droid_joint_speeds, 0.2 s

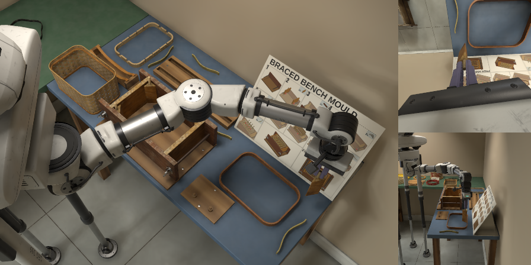R joints -28 100 95 54 -101 -91 103, 911 9 211, 0 0 -100, -78 62 -1, 8. Torso joints 684. Base. Camera 532 -505 1264, 4 54 -84, 100 -8 -1

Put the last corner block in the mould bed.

[-0.78, 0.33, -0.04, 1.20, -0.30, 0.09, -1.83, 1.00, -0.001, 0.000, 0.000, 0.00]
